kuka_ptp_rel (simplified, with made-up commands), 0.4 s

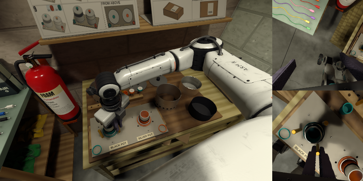R joints 84 25 -99 109 81 -81 57, 385 -64 840, 0 0 -100, 47 -88 0, 10. L joints 146 68 -111 106 -61 114 -115, 350 360 1158, 0 0 -100, 42 -91 0, 128. Torso joints 355. Base. Head -26 47. Camera 142 -35 1323, 61 -30 -73, -44 -90 0

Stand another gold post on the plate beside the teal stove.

R: GRIP(25.2)
